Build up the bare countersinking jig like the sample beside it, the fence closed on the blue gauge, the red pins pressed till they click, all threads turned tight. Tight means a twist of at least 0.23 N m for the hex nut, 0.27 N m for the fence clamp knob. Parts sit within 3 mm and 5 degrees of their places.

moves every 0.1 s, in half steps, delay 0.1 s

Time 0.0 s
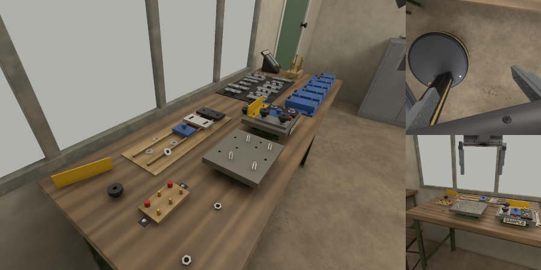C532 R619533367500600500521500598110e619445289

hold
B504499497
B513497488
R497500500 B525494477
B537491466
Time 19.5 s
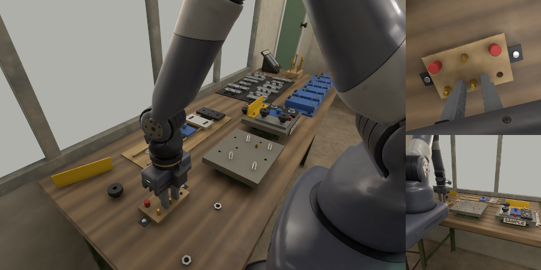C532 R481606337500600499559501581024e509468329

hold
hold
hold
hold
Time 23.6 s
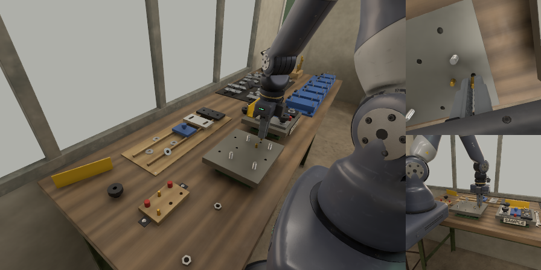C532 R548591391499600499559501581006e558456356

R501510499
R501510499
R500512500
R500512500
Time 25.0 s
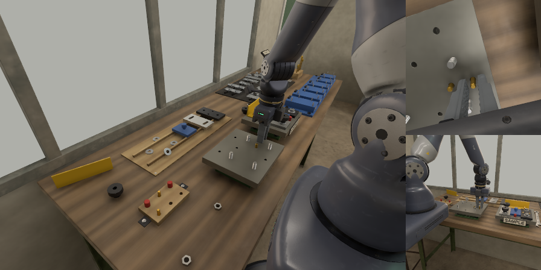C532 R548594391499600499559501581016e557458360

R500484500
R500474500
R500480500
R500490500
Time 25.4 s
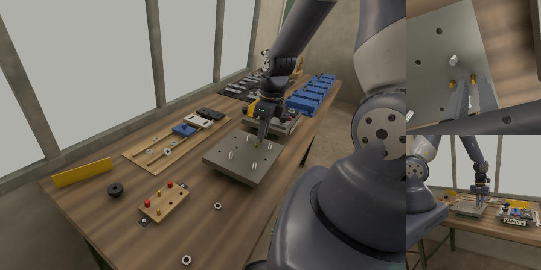C532 R548591392499600499559501581016e558456357

hold
hold
R501500499500500500484
hold
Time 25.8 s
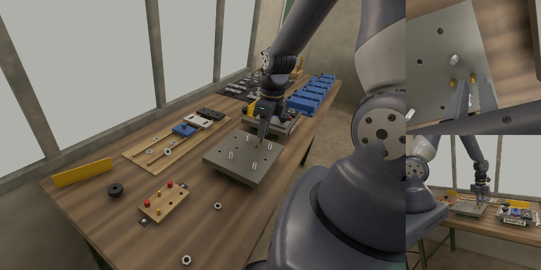C532 R548590392499600499559501581016e558456356

hold
hold
hold
R499506499
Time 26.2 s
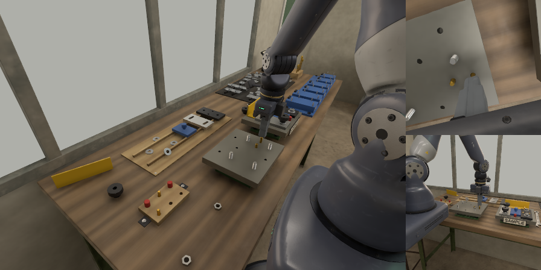C532 R548590392499600499559501581000e558456356

R499514499
R500518500
R501518499
R500524497
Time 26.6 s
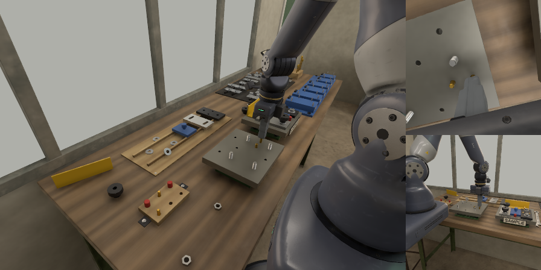C532 R548591392499600500559501581000e558457357

R500528494
R500528494
R501528496499500499500
hold
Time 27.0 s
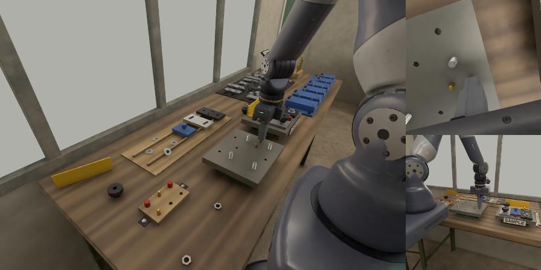C532 R548593392499600500559500581000e557457359

R500528497
hold
hold
R500506497
R496484493
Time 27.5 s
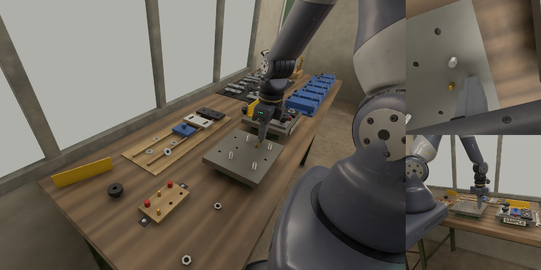C532 R548593392500600500559500581000e557458359

R473464479
R445454465500500500524
R425464454
R418482447
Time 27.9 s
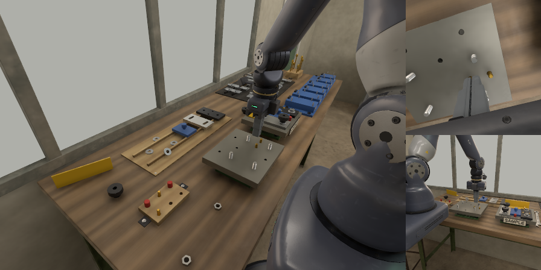C532 R540586386500600500559500581005e555454351

R415492444
R414496446
R412500444
R414504446
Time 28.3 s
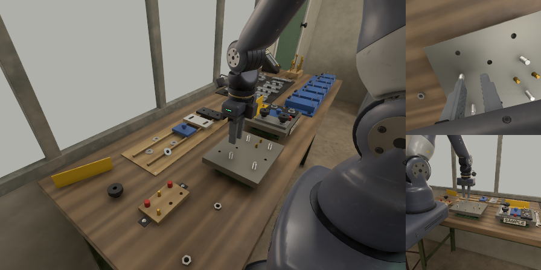C532 R522584374501600500559500581024e547452343

R412506444
R412508444
R415510444
R414514446
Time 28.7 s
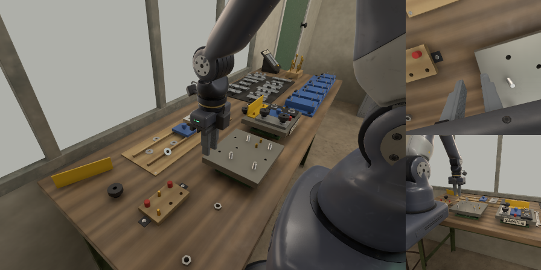C532 R503585362501600500559500581024e536453337

R415516447
R415518447
R418524447
R425530451
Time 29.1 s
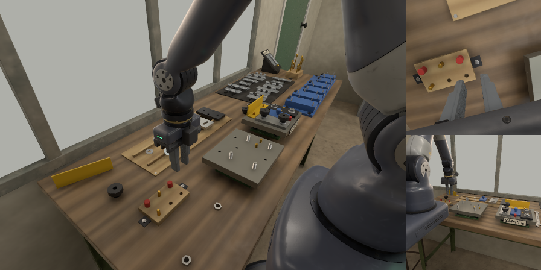C532 R484589350501600500559500581024e524457332

R441534463
R463532475
R483524489
R497512497
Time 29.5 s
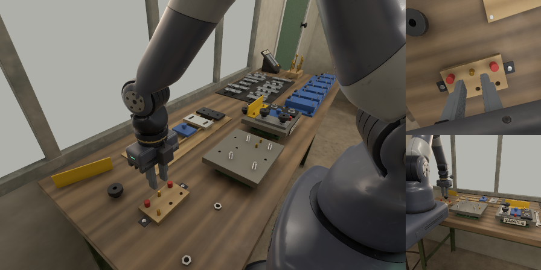C532 R473596343501600500559500581024e513464329

R501504501
hold
hold
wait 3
R504498501
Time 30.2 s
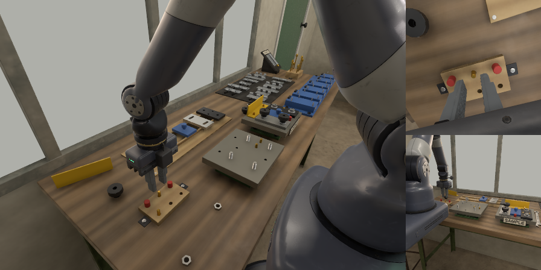C532 R473597343500600500559500581024e512465329

hold
hold
hold
R501512499
R501522499
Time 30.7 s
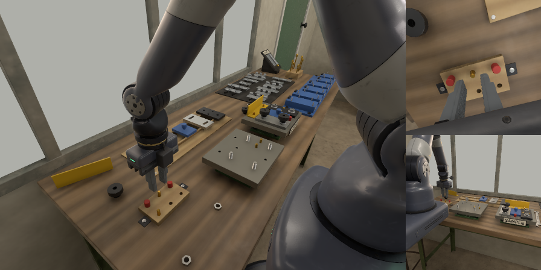C532 R473597343500600500559500581024e512465330

R500524500
R501520501
R503520500
R503520500
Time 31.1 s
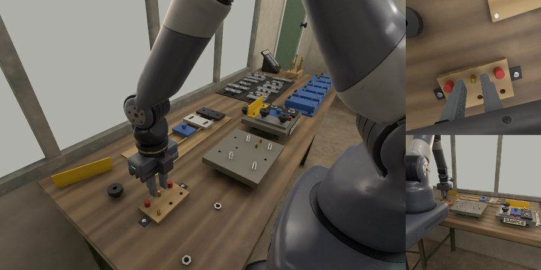C532 R473603343500600500559500581024e509468331

R500514500
R501506501
R503502500
hold
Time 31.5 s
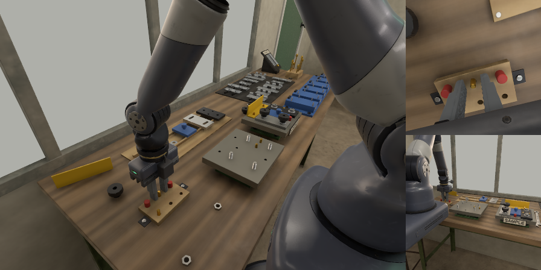C532 R473605343500600500559500581024e507471331

R503500500499498501476
hold
R501498501500500500500
hold
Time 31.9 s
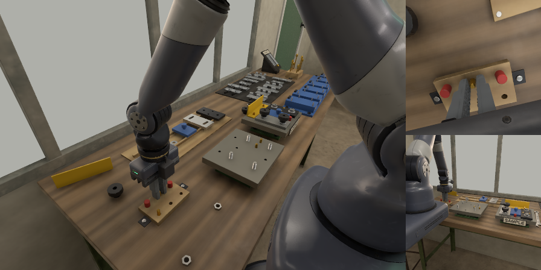C532 R473606343500600499558501581008e507471332

hold
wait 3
R503478500
R506454503
R522440521
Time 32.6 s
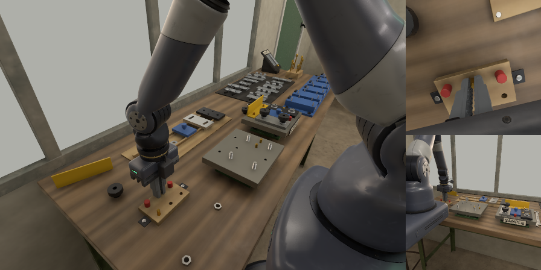C532 R473604343500600499558501581006e508470331

R543438541
R559448557
R567460566
R571470570
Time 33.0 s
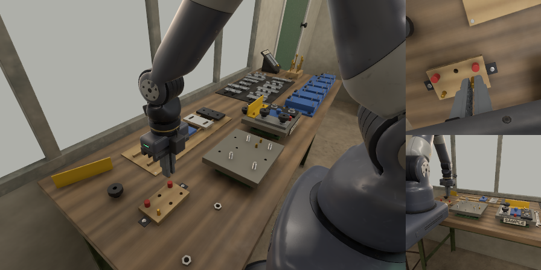C532 R481592351499600499558501581006e520461333

R574474570
R572476572
R572480572
R574484573
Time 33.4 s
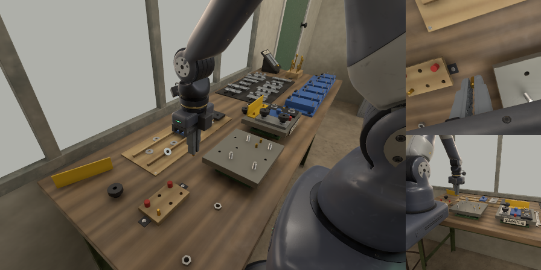C532 R496586366499600499558501581006e532456339

R577486573
R574490573
R572494572
R572500572
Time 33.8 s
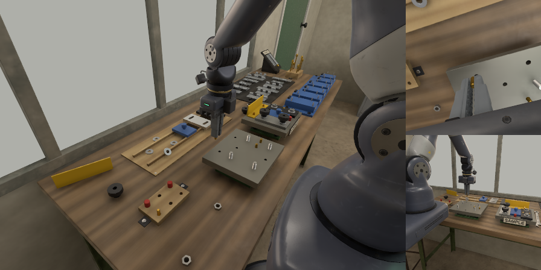C532 R512583382499600499558501581006e541454346

R571508570
R554520554
R535526533
R516520515
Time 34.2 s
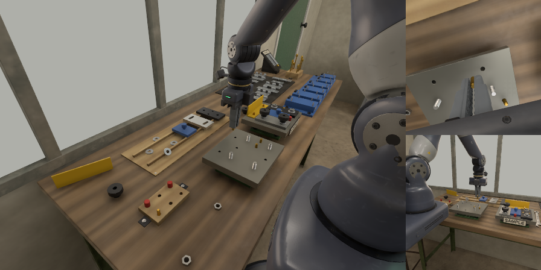C532 R526585396499600499558502581006e548457354

R504512504
hold
hold
hold
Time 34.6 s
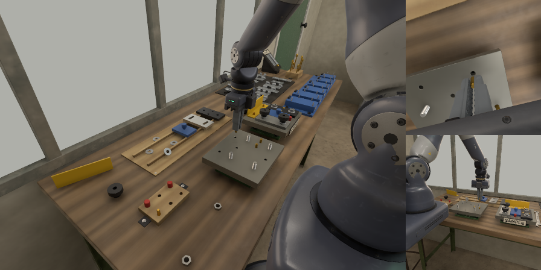C532 R528588398500600499558501581006e548459357

hold
hold
R500500497
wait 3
R501506499
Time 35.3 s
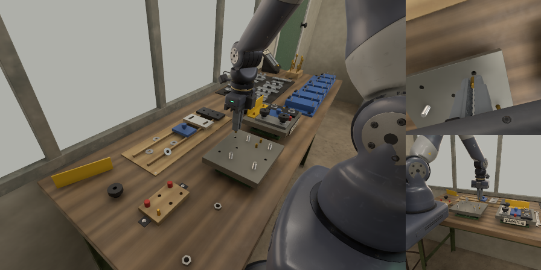C532 R528588398500600499558501581006e548459357

R501514499
R501516499
R501514499
R500512500
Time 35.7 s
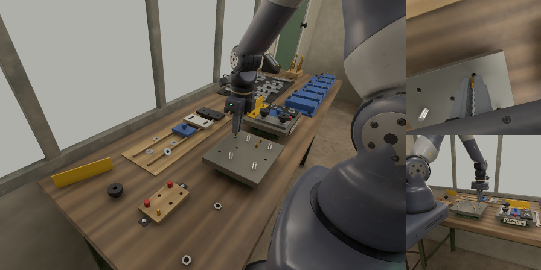C532 R528591398500600499558501581006e547460359

R500510500
R501510499
R501510499
R501510499
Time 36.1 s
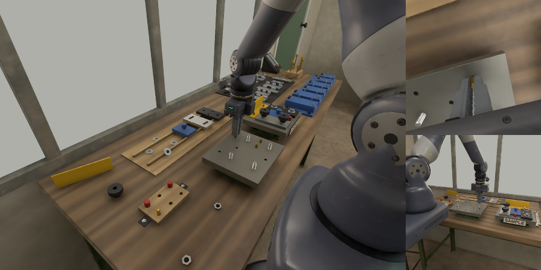C532 R528593398500600499558501581006e546462360

R501512499
hold
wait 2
R500502497
R499500499500500500510
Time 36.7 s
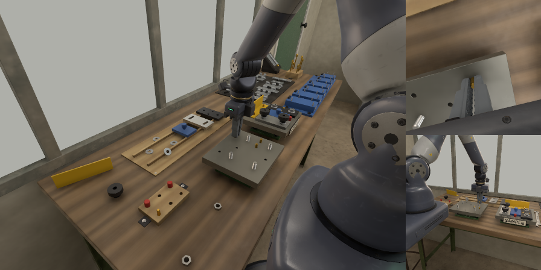C532 R528594398500600499558501581006e546462361

hold
hold
hold
R503496500
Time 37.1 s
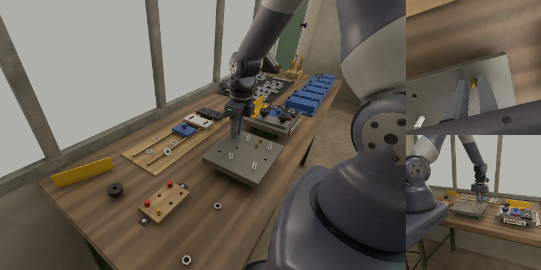C532 R528594398500600499558501581016e546462361

R503484500
R501474499
R499478499
R499490499
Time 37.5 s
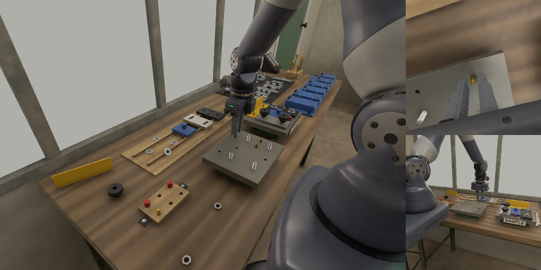C532 R528591398500600500558501581016e547461359

R499496501
hold
hold
R501500499500500500484
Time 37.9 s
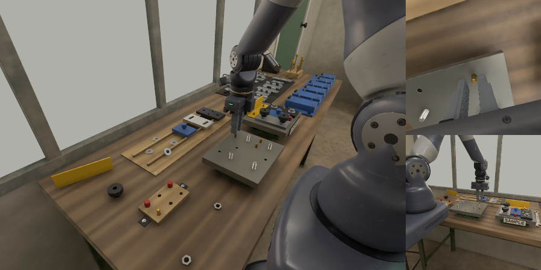C532 R528590398500600499558501581016e547460359

hold
hold
hold
hold
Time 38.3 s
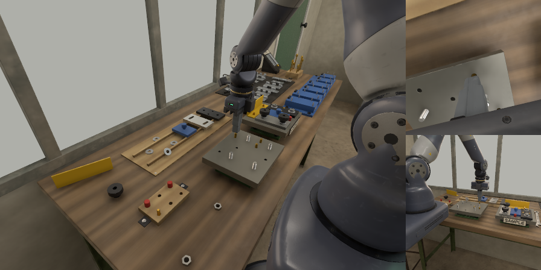C532 R528590398500600499558501581000e547460359

R500508500
R500516500
R501520499
R503524497
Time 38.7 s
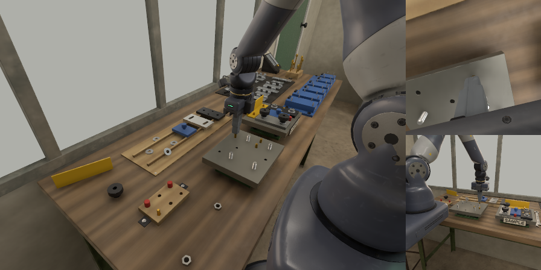C532 R528592398500600500558501581000e546461360

R503526497
R501526496
hold
hold
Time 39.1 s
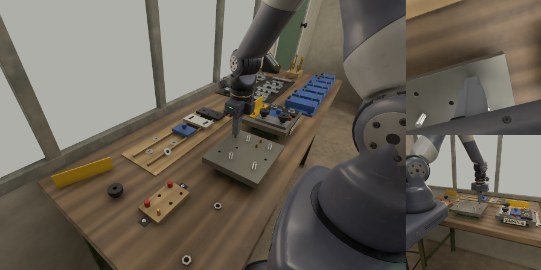C532 R528593398499600500558500581000e546462361

R501502496
R497478492
R477458467
R455452437500500500524
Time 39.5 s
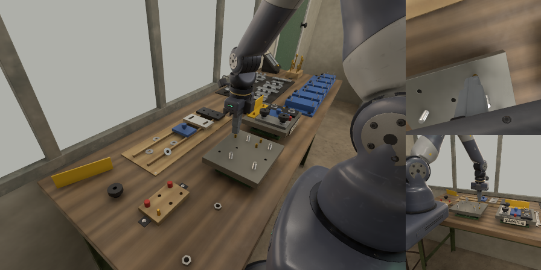C532 R527590397500600499558501581000e546461359

R439468419
R433484414
R433494411
R433500411
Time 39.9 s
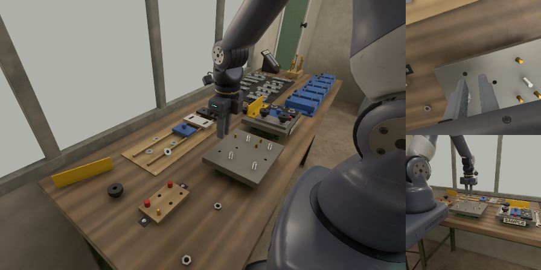C532 R514584380500600500558500581023e542454346

R431504410
R431504410
R433508411
R433512411
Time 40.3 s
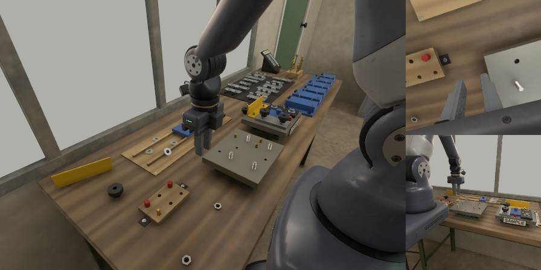C532 R499585360500600500558500581024e535454336

R433516414
R433518414
R433524414
R437530418499502501500
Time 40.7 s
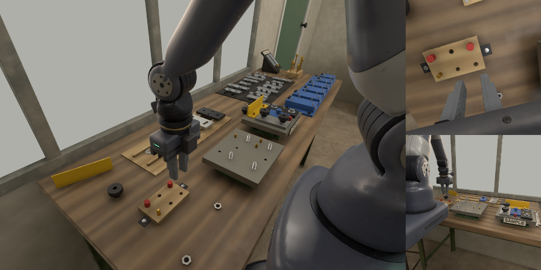C532 R484588341500600500558500581024e525456328

R450536436
R469536460
R485526481
R497514494
